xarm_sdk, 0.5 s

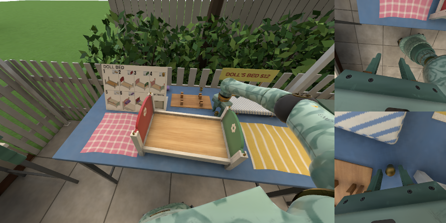R 551 -458 825, -1 0 -100, -98 -18 1, 44. L 338 333 1102, -1 1 -100, -48 -88 0, 50. Base. Head -14 47. Camera 144 -19 1375, 66 -16 -73, -24 -97 0
right.set_servo_cartesian([551.4, -457.9, 824.8, 179.6, 0.1, -79.9])
right.set_gripper_position(342)
left.set_servo_cartesian([338.4, 333.1, 1102.2, -179.9, 0.6, -28.4])
left.set_gripper_position(387)
base.move(0.0, 0.0, 0.0)
head.move(-13.7, 47.1)

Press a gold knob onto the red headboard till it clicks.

right.set_servo_cartesian([550.3, -457.9, 815.1, 179.8, 0.0, -79.9])
right.set_gripper_position(33)
left.set_servo_cartesian([337.8, 333.2, 1102.4, -179.9, 0.5, -28.4])
base.move(-0.1, 0.0, 0.0)
